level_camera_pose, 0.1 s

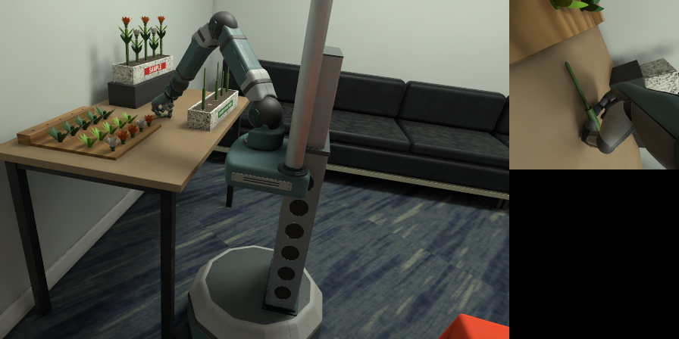R -370 522 1582, 10 91 39, -95 -3 31, 4, tips 18 31 106, 18 58 107, 7 43 72. Base. Camera 1281, 5 43 90, 99 -11 0
R407631646510591539405497531004t500500500i500500500m500500500 B500500500

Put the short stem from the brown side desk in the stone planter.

R407630646509587548403497522004i500499500
